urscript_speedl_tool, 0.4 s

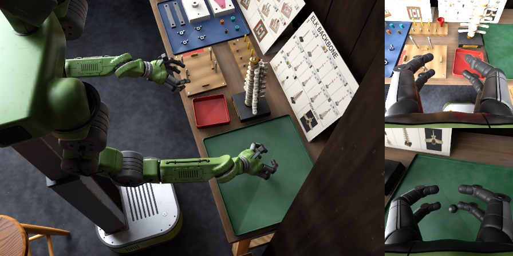R 190 1291 546, 66 64 39, 51 1 -86, 32, tips 19 -24 131, 18 24 131, -18 24 131, -18 -24 131. L -124 1196 869, 77 60 22, 27 0 -96, 60, tips 18 38 147, 18 -38 147, -18 -38 146, -18 37 146. Base. Camera 2196, -6 88 47, 100 7 0

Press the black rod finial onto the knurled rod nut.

speedl(in_tool([-0.030, 0.017, 0.018, 0.01, 0.07, -0.03]), a=5) # right
rq_move(189) # right
set_thumb([0.000, 0.000, 0.000]) # right
set_index([0.000, 0.000, 0.000]) # right
set_middle([0.000, 0.000, 0.000]) # right
set_ring([0.000, 0.000, 0.000]) # right
speedl(in_tool([0.000, 0.000, 0.000, 0.00, 0.00, 0.00]), a=5) # left
rq_move(133) # left
set_thumb([0.000, 0.000, 0.000]) # left
set_index([0.000, 0.000, 0.000]) # left
set_middle([0.000, 0.000, 0.000]) # left
set_ring([0.000, 0.000, 0.000]) # left
set_base([0.000, 0.000, 0.000])
